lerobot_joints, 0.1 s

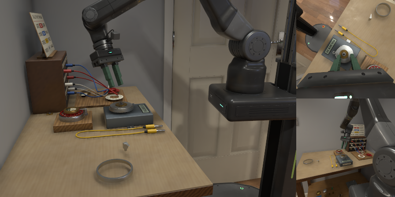R joints -7 49 69 20 78 -134, 576 78 144, -29 30 -91, 72 69 0, 30. Torso joints 484. Base. Camera 529 975 363, -7 -95 -30, -100 8 -1
{"j1.pos": -7.1, "j2.pos": 49.3, "j3.pos": 69.1, "j4.pos": 20.1, "j5.pos": 77.8, "j6.pos": -134.0, "grip.pos": 27, "t1.pos": 484.2, "forward.pos": 0.0, "left.pos": 0.0, "turn_left.pos": 0.0}

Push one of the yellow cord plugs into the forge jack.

{"j1.pos": -9.6, "j2.pos": 49.8, "j3.pos": 69.7, "j4.pos": 18.0, "j5.pos": 78.7, "j6.pos": -140.3, "grip.pos": 27, "t1.pos": 484.2, "forward.pos": -0.1, "left.pos": 0.0, "turn_left.pos": 0.0}
